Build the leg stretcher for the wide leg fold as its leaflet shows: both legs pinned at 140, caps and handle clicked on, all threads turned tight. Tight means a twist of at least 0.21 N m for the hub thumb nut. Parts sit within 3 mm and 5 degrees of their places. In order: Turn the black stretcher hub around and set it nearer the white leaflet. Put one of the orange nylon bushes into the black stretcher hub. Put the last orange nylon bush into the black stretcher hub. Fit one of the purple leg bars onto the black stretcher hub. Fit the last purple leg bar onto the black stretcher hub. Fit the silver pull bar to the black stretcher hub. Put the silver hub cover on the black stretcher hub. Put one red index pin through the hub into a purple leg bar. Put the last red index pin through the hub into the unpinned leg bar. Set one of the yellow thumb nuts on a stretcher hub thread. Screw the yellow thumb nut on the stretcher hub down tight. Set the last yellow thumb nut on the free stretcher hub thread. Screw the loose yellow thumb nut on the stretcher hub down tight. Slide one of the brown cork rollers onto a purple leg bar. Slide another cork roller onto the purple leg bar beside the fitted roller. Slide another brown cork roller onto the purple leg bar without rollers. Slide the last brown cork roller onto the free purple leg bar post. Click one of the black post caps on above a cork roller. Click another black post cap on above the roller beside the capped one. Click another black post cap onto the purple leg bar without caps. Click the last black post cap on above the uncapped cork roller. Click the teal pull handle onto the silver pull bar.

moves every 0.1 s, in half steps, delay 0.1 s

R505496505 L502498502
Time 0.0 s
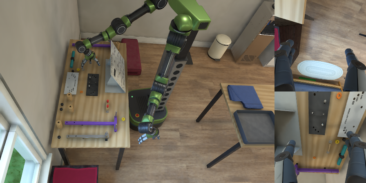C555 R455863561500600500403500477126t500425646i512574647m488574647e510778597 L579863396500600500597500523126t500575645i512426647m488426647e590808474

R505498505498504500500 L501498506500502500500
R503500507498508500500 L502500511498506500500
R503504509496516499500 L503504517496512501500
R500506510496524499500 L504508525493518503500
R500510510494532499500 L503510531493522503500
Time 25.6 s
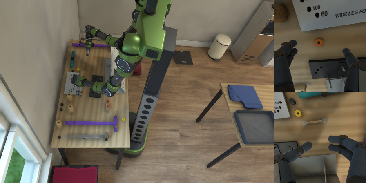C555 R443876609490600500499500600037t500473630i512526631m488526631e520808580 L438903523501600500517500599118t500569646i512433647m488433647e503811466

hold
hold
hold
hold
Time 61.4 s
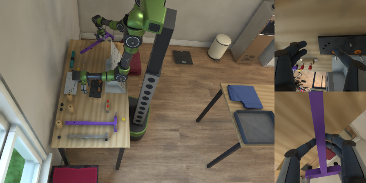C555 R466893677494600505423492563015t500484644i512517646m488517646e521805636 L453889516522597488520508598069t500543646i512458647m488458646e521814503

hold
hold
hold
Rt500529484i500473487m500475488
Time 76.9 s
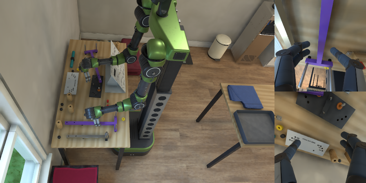C555 R446873538501600499553499415103t500439645i512560647m488560646e536813552 L484895443525597493495508600051t500535645i512466647m488466647e552815446

hold
L500516502t500496500i500504500m500504500
L500534504502500502500t500495500i500505500m500505500
L500550504i500505500m500505500
L502554502t500495500i500505500m500505500
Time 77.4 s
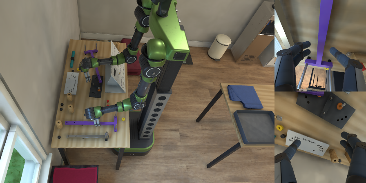C555 R446873538501600499553499415103t500439645i512560647m488560646e536813552 L484897443525597493495508600046t500532645i512469647m488469647e551814446

L502546500t500495500i500505500m500505500
L502536500t500495500i500505500m500505500
Lt500495500i500505500m500505500
Lt500495500i500505500m500505500
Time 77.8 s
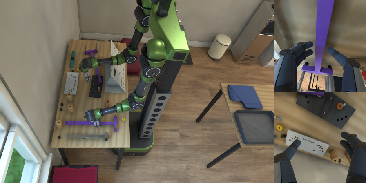C555 R445873538501600499553499415103t500439645i512560647m488560646e536813552 L484905444524597494495507600035t500526645i512474647m488474647e548814446

Lt500495500i500505500m500505500
Lt500495500i500505500m500505500
Lt500495500i500505500m500505500
Lt500495500i500505500m500505500
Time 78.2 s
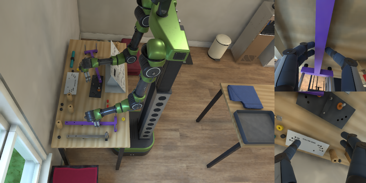C555 R446873538501600499553499415103t500439645i512560647m488560646e536813552 L484906444524597494495507600023t500520645i512480647m488480647e548814446

Lt500495500i500501500m500500499
Lt500494498i500505498m500505498
L502500502t500482491i500515494m500515494
Lt500472484i500525489m500525490
Lt500470482i500527488m500527488
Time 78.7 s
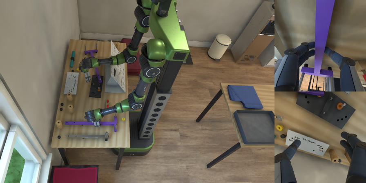C555 R446873538501600499553499415103t500439645i512560647m488560646e536813552 L484906444524597494495507600017t500516645i512482647m488482646e548814446

Li500527488
Rt500492500i500508500m500508500 L500494500
Rt500490500i500509500m500509500 L500486500
L500472500
Rt500497500i500503500m500503500 L500452500500500500500
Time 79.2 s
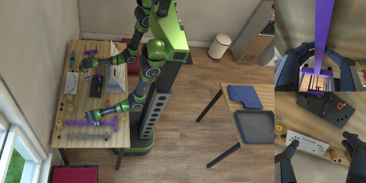C555 R446873538501600499553499415116t500433646i512566647m488566647e536813552 L484906444524597494495508600015t500515644i512483646m488482646e548814446

L500428502500502500500
L498398502500504500500
L492376504500510500500
L482360506498518502500
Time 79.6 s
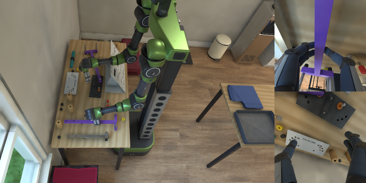C555 R445873538501600499553499415122t500430645i512569647m488569646e536813552 L483897444524597494496507600015t500515644i512483646m488482646e551815446

L462366511498526506500
L434384516496532516500
L410414518495538522500
L396444522495544526500
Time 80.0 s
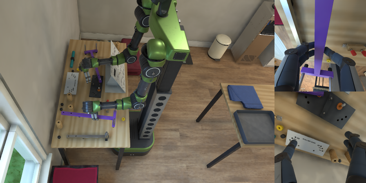C555 R446873538501600499553499415122t500430645i512569647m488569646e536813552 L478876445520598490508508599015t500515644i512483646m488482646e551814447

L399470524493550526500
L407488524493556524500
L418502520490558520500
L426508514488560518500
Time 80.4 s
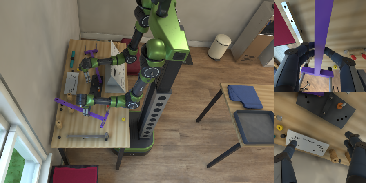C555 R445873538501600499553499415122t500430645i512569647m488569646e536813552 L461870448503599484531515594015t500515644i512483646m488482646e541813446

L436510509486560514500
L442508503484560514500
L450506499484560512500
L456506493484558510500
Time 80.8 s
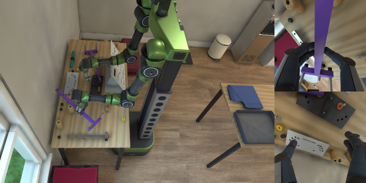C555 R445873538501600499553499415122t500430645i512569647m488569646e536813552 L450872449488597478558524578015t500515644i512483646m488482646e533812447

L464506489484558508500
L470504485484556506500
L476502483484556506500
L482500480484556504500
